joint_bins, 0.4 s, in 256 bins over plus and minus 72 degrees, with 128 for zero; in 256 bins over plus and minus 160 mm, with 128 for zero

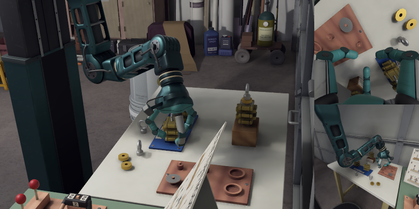R joints 9 3 115 -23 -85 -148, 425 -97 86, 0 1 -100, -69 72 1, 47, tips 0 -31 137, 28 16 136, -27 16 136. Torso joints 729. Base. Camera 904 -974 647, -47 78 -42, 87 50 -5

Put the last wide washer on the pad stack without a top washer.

146 139 101 135 147 120 80 128 128 128 128 128 128 128 128 128 128 128 128 128
